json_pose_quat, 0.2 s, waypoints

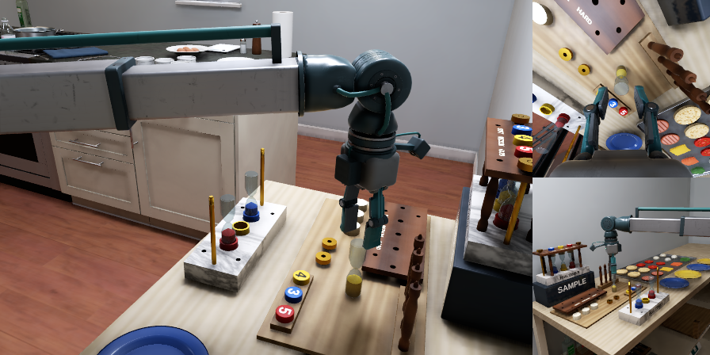R 832 358 130, 0 0 -100, 81 -59 0, 41. Base. Camera 936 -220 488, -37 82 -43, 91 42 1
{"arm": {"position": [0.832, 0.358, 0.130], "rotation": [0.001, -0.891, -0.454, -0.002], "gripper": 0.041}, "base": [0.000, 0.000, 0.000]}

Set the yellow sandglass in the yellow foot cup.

{"arm": {"position": [0.833, 0.358, 0.127], "rotation": [0.000, -0.891, -0.453, -0.003]}}
